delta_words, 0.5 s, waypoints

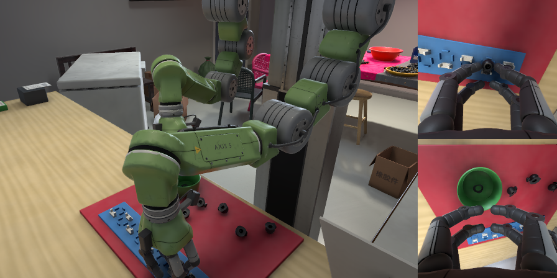R -88 425 645, 4 96 -27, 67 -23 -71, 10, tips 18 -13 130, 18 13 131, -18 13 131, -18 -13 130. L -72 473 384, 3 100 4, 79 0 -62, 20, tips 18 18 147, 18 -18 147, -18 -12 144, -18 12 145. Base. Camera 508, 0 45 89, 100 0 0

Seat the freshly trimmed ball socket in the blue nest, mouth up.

R left 42 up 25 near 17 tipnear 2 ccw 5 tipright 15 open 1t500500500i500500500m500501499r500500500 L left 1 up 5 open 10t500505499i500494500m500490502r500510501 B500500500
